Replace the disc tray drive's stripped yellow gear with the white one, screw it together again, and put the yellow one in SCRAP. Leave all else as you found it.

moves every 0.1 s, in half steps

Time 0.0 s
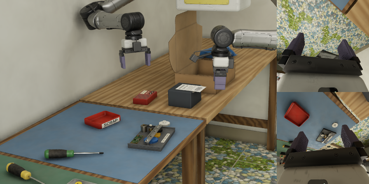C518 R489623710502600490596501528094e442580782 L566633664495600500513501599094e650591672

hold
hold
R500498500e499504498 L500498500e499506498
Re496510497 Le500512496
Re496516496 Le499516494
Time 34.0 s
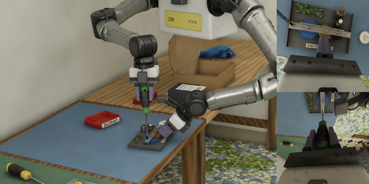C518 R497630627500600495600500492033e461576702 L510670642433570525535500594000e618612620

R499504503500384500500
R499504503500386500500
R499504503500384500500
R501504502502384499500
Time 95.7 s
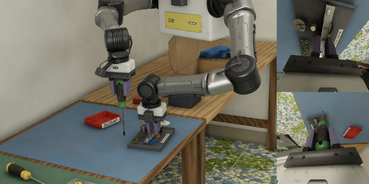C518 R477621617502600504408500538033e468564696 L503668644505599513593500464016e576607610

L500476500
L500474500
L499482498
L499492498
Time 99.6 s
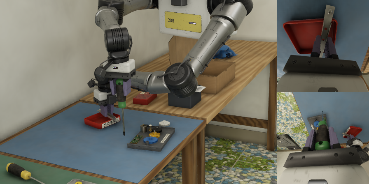C518 R477621617502600504408500538033e468564696 L457669696493599511585500553016e529621648

L500502500500500500512
hold
hold
hold
hold
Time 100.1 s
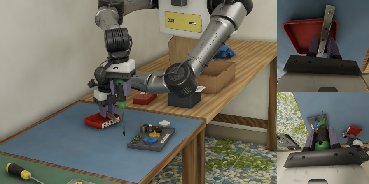C518 R477621617502600504408500538033e468564696 L457670696493599511585500553028e529622648

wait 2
L500494500
L500490500
L499484498
L501480497501500502514
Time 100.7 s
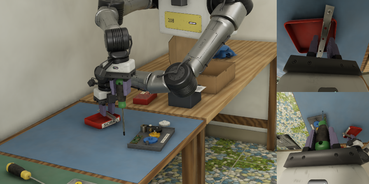C518 R477621617502600504408500538033e468564696 L457668697493599511585500553028e529621648

L511482490502500504500
L523486479504498504500
L543486460511496508500e560516454
L561486447516494510500
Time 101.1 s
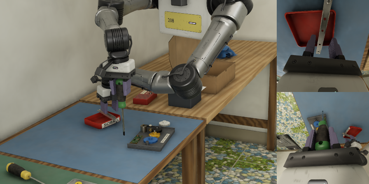C518 R477621618502600504408500538033e468564696 L461664692489598515584501554042e536622642

L575490435520492512500
L579494431521492514500
L578498429521492514500
L577498430521492514500
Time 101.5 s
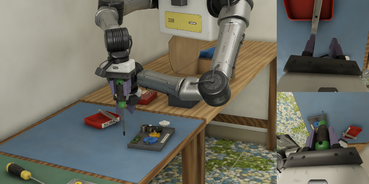C518 R477621617502600504408500538033e468564696 L478662678478593528581501559042e560624628

L577496432521494514500
L579496431520494512500
L577498430520492512500
L572498434518492513500
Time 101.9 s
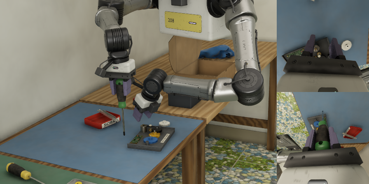C518 R477621617502600504408500538033e468564696 L494661664467586540577500563042e587621619

L559500448514494511500
L542502463511496508500
L521504480
L507506492503500501500
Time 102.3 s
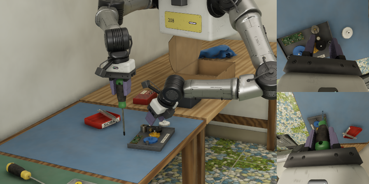C518 R477621617502600504408500538033e468564696 L504662655460580545575500566042e602616617

hold
hold
hold
hold
L500506500
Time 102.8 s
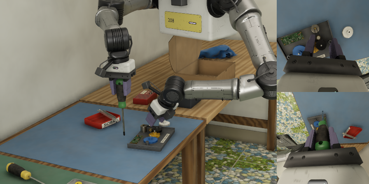C518 R477621617502600504408500538033e468564696 L504662655460580545575500566042e602616617

L501514502
L501522502
L500526500
L500522500
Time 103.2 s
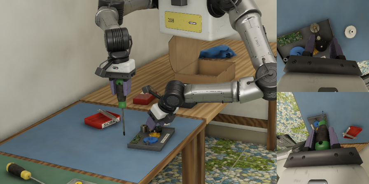C518 R477621617502600504408500538033e468564696 L504667655460580545575500566042e601617618

L500516500
hold
hold
L500500500
L500500500500498500490
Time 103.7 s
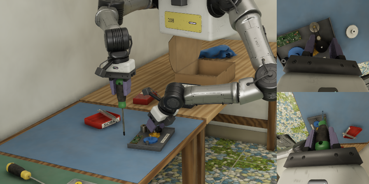C518 R477621617502600504408500538033e468564696 L504668655460580545575500566042e601618618

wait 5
L500500500500500500496
hold
hold
L500492500
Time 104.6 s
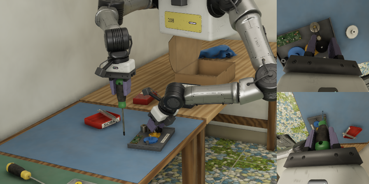C518 R477621617502600504408500538033e468564696 L504668655460580545575500566035e601618618

L500482500
L499470498
L502468499
L513476507500496500500
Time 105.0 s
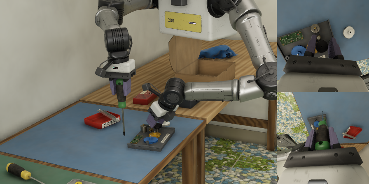C518 R477621617502600504408500538033e468564696 L504663655460580545575500566035e602616617

L527488518500490500500
L550494533500480500500
L567496544500474500500
L574506550500470500500
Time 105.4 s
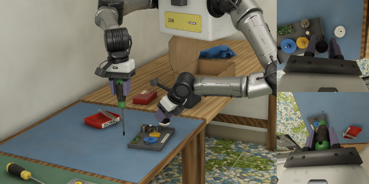C518 R477621617502600504408500538033e468564696 L513661662455580539565500576035e612615619

L571518547501470502500
L554528536501476502500
L534530523500482500500
L514524511
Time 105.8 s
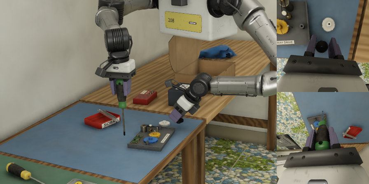C518 R477621618502600504408500538033e468564696 L525666669448580531551500586035e624616626

L504512503500496500500
L499506498
hold
L500500500
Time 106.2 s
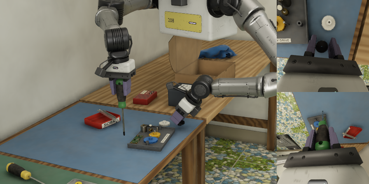C518 R477621617502600504408500538033e468564696 L526668670447580530549500587035e625617627

hold
L500500500
L500508500
L500516500
L500518500
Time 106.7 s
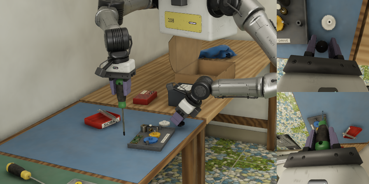C518 R477621617502600504408500538033e468564696 L526669670447580530549500587035e625618627

L500516500
L500510500
hold
hold
L500502500499500498510
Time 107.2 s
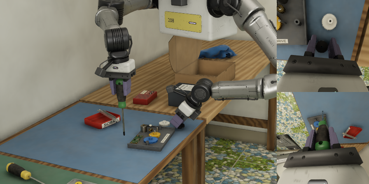C518 R477621617502600504408500538033e468564696 L526671670447579530549500587035e625618628

L500502500499500498509
L500502500500500500500
hold
hold
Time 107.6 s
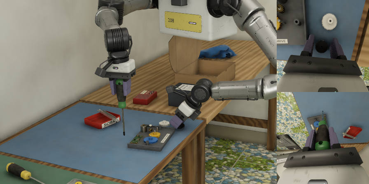C518 R477621617502600504408500538033e468564696 L526671670447580530549500587044e625618628

hold
L500494500
L500482500
L498474496500500500477
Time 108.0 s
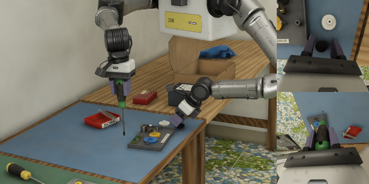C518 R477621617502600504408500538033e468564696 L526669670447580530549500587040e625618628

L491472491501500502500
L477470480503500505500
L460464466504502507500
L446470451504502507500
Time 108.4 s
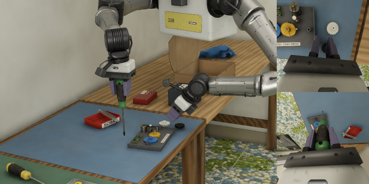C518 R477621618502600504408500538033e468564696 L520662665445577532550500587021e623616624

L436482440506502508500
L431492439507502510500
L432498440505500509500
L440502448504500507500
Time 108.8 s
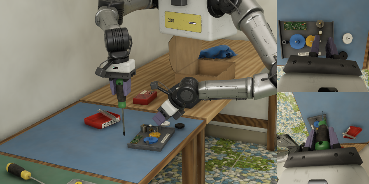C518 R477621617502600504408500538033e468564696 L506661652441572535551500586021e614615620

L456504462503500505500
L475506477502500504500
L490506489501500502500
L498504496
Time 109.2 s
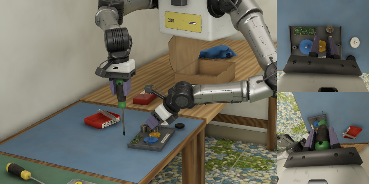C518 R477621617502600504408500538033e468564696 L501662647439571536551500586021e609616619

hold
L500502500
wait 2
L501506502
L501514502
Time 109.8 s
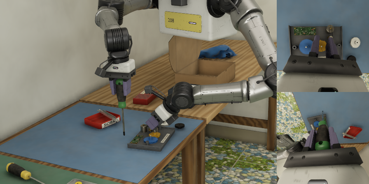C518 R477621617502600504408500538033e468564696 L501663647439571536551500586021e609617619

L501522502
L501524502
L500520500
L500516500
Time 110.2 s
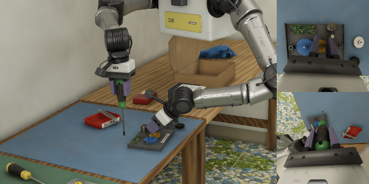C518 R477621617502600504408500538033e468564696 L501667648439571536551500586021e609618621

hold
hold
hold
L499500498500500500488
hold
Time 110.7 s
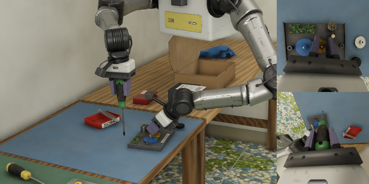C518 R477621617502600504408500538033e468564696 L501668648439571536551500586021e609619621

L500500500
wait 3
L500500500500500500496
hold
hold
L500492500
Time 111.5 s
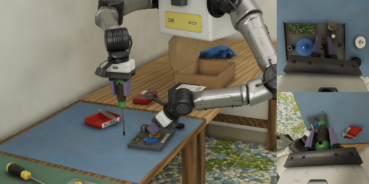C518 R477621617502600504408500538033e468564696 L501668648439571536551500586013e609619621

L500482500
L500470500e500484487
L498466501
L490472507
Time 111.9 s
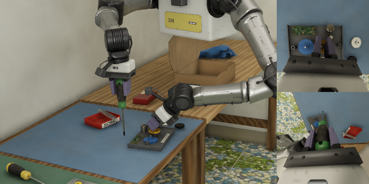C518 R477621617502600504408500538033e468564696 L501663648439571536551500586013e609616619

L476480519
L455484534
L437486548
L424490559
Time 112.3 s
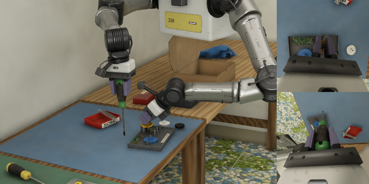C518 R477621617502600504408500538033e468564696 L493659654439571536551500586013e601621621

L420496563
L418498564500498500500
L418500564
L418500564
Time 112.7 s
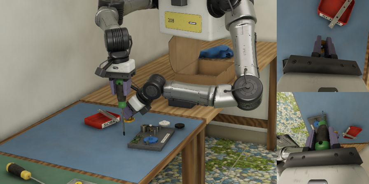C518 R477621617502600504408500538033e468564696 L475659667439571536550500586013e582630628

L418500564
L417498562
L420498563500498500500
L421500560
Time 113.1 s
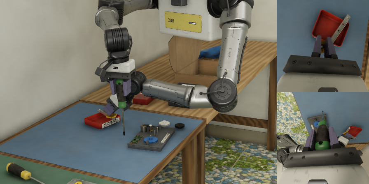C518 R477621617502600504408500538033e468564696 L458659680439571536550500587013e563634638

L426502558
L442504545
L460506532
L480508514
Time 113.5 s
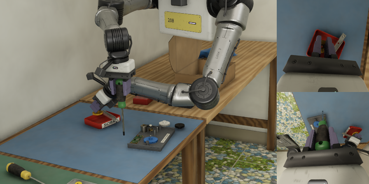C518 R477621618502600504408500538033e468564696 L445660690439571535550500587013e550635647

L494506505
hold
L500502500
hold
hold
